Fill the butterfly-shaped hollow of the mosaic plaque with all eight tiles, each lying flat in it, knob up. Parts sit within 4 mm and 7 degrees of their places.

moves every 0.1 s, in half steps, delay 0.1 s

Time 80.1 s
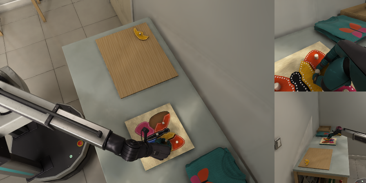C563 R522752309529576558587504451000t515535621i516559622m507534578r492530571l483531564e459713302

hold
R503506503
R503498503
R501492501
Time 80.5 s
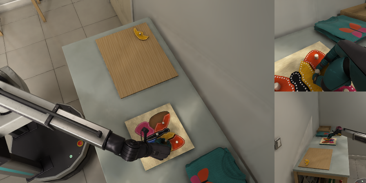C563 R522752309529576558587504451000t515535622i517558621m507534578r492530571l483531564e459713302

R500492503
hold
hold
hold
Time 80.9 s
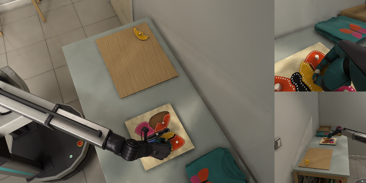C563 R522751309529577557587504451000t515535622i516559622m507534578r492530571l483531564e459712302

R501498501500504506500
R501498501501508510500
R501498501501508510500
R501500501500508508500t501505499
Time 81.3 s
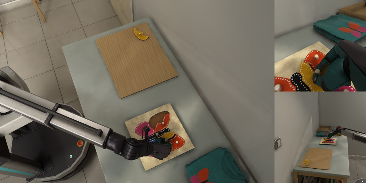C563 R522750309528577557585508448000t515535622i516559622m507534578r492530571l483531564e460711303

R501502501500506506500
R501504501
R500506503
R500506503
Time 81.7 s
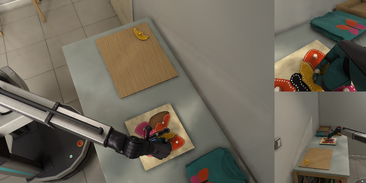C563 R522751309527578556582511445000t515536622i516559622m507534578r492530571l483531564e461710304

R501506501
R501506501
hold
hold
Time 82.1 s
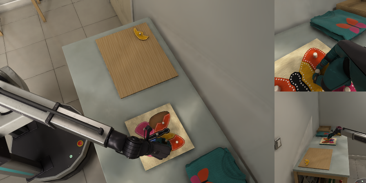C563 R522752309527578556583511445000t515536622i516559622m507534578r492530571l483531564e461711304

R501500501
hold
Rt501503499i500497499
Rt500501500i500499500r500500499
R500498503t500499500i500501500r500500499l500500499
Rr499500500l499500500
Rt500499500i500501500r499500500l500500501
